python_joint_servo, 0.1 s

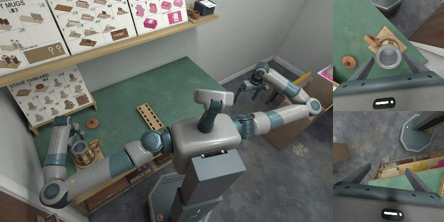R joints 48 89 -21 136 -71 109 -130, 336 -447 296, 0 0 -100, 0 100 0, 128. L joints 103 112 -99 118 88 -94 76, 284 645 162, 0 -1 -100, -94 34 -1, 110. Torso joints 753. Base. Camera -361 321 1226, 60 -19 -78, -24 -97 6
right.servo_j([0.837, 1.545, -0.373, 2.366, -1.240, 1.902, -2.276])
right.gripper.move(0.128)
left.servo_j([1.793, 1.955, -1.727, 2.052, 1.530, -1.647, 1.330])
left.gripper.move(0.110)
torso.move(0.753)
base.move(0.000, 0.000, 0.000)

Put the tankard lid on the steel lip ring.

left.servo_j([1.793, 1.955, -1.724, 2.051, 1.531, -1.648, 1.327])
